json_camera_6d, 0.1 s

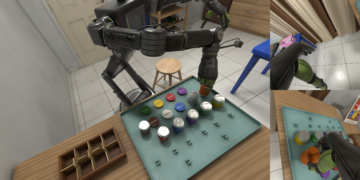R 357 -25 615, 17 66 73, -26 74 -61, 28, tips 15 17 124, 15 77 125, 6 44 69, -10 40 62, -21 39 56. L 458 -367 730, 16 67 73, -77 -38 52, 96, tips 15 12 123, 21 -106 124, 4 -106 125, -13 -107 122, -28 -104 102. Base. Camera 570, -17 -67 -73
{"right": {"position": [0.357, -0.025, 0.615], "rotation": [0.950, 0.091, -0.300, -0.264, 0.745, -0.613], "gripper": 0.028, "thumb": [0.015, 0.017, 0.124], "index": [0.015, 0.077, 0.125], "middle": [0.006, 0.044, 0.069], "ring": [-0.010, 0.040, 0.062], "little": [-0.021, 0.039, 0.056]}, "left": {"position": [0.458, -0.367, 0.730], "rotation": [-0.622, 0.641, -0.449, -0.766, -0.380, 0.519], "gripper": 0.096, "thumb": [0.015, 0.012, 0.123], "index": [0.021, -0.106, 0.124], "middle": [0.004, -0.106, 0.125], "ring": [-0.013, -0.107, 0.122], "little": [-0.028, -0.104, 0.102]}, "base": [0.000, 0.000, 0.000]}

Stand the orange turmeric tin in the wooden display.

{"right": {"position": [0.348, -0.052, 0.585], "rotation": [0.950, 0.092, -0.298, -0.264, 0.745, -0.612], "gripper": 0.013, "thumb": [0.016, 0.040, 0.119], "index": [0.017, 0.055, 0.120], "middle": [0.006, 0.044, 0.066], "ring": [-0.010, 0.040, 0.059], "little": [-0.020, 0.040, 0.054]}, "left": {"position": [0.457, -0.368, 0.731], "rotation": [-0.622, 0.641, -0.449, -0.766, -0.379, 0.519], "gripper": 0.096, "thumb": [0.015, 0.012, 0.123], "index": [0.021, -0.106, 0.124], "middle": [0.004, -0.106, 0.125], "ring": [-0.013, -0.107, 0.122], "little": [-0.028, -0.104, 0.102]}, "base": [0.000, 0.000, 0.000]}
